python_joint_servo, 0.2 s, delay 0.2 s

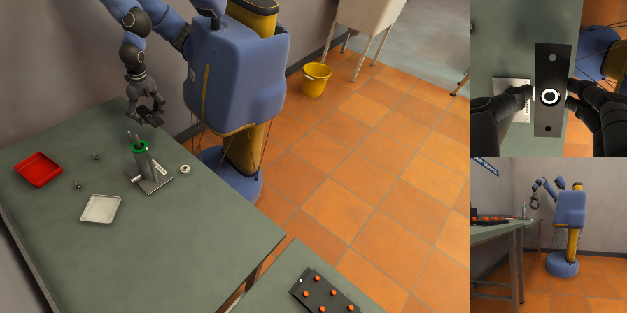R joints 140 13 -102 128 -58 38 23, 449 95 973, -1 -1 -100, -99 -14 1, 44, tips 0 -34 176, 15 32 178, -15 33 178. Torso joints 449. Base. Camera 706 942 1697, -42 -50 -76, -79 61 4
arm.servo_j([2.437, 0.224, -1.777, 2.229, -1.010, 0.663, 0.397])
arm.gripper.move(0.044)
arm.move_thumb(0.000, -0.034, 0.176)
arm.move_index(0.015, 0.032, 0.178)
arm.move_middle(-0.015, 0.033, 0.178)
torso.move(0.449)
base.move(0.000, 0.000, 0.000)

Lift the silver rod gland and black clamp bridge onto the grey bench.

arm.servo_j([2.321, 0.183, -1.849, 2.310, -0.964, 0.471, 0.449])
arm.gripper.move(0.029)
arm.move_thumb(0.000, -0.012, 0.169)
arm.move_index(0.015, 0.016, 0.174)
arm.move_middle(-0.015, 0.015, 0.173)
